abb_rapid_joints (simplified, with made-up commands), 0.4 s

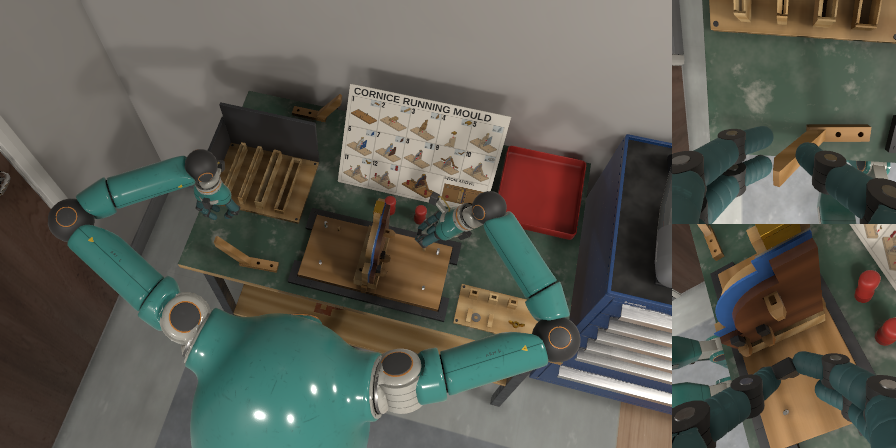R joints 88 88 -49 109 125 -77 66, 454 -202 214, -2 54 -84, 93 -30 -22, 15, tips 0 -11 145, 12 14 145, -12 30 147. L joints 122 98 -87 125 -72 86 -37, 396 303 176, 0 0 -100, 2 -100 0, 16, tips 0 17 146, 12 -16 147, -12 -16 147. Torso joints 412. Base. Camera -263 -248 1718, 41 15 -90, 28 -96 -3
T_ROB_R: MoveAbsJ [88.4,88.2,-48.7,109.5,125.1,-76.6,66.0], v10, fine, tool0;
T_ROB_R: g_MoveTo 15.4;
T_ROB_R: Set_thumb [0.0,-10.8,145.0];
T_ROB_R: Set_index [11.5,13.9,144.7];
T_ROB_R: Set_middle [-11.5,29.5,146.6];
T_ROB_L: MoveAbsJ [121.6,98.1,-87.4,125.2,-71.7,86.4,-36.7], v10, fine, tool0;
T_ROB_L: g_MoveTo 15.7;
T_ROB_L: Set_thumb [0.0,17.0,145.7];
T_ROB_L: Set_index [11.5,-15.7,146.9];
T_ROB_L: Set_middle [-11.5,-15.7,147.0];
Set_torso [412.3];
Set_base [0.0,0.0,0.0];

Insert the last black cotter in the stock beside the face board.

T_ROB_R: MoveAbsJ [93.6,79.9,-50.7,111.4,119.8,-74.4,76.4], v200, fine, tool0;
T_ROB_R: g_MoveTo 0.5;
T_ROB_R: Set_thumb [0.0,-7.8,143.4];
T_ROB_R: Set_index [11.5,8.8,142.7];
T_ROB_R: Set_middle [-11.5,29.4,146.6];
T_ROB_L: MoveAbsJ [121.7,98.2,-87.3,125.2,-71.6,86.5,-36.7], v10, fine, tool0;
T_ROB_L: g_MoveTo 15.0;
T_ROB_L: Set_thumb [0.0,16.5,145.8];
T_ROB_L: Set_index [11.5,-15.6,147.0];
T_ROB_L: Set_middle [-11.5,-15.0,146.1];
Set_base [0.0,-0.1,0.0];
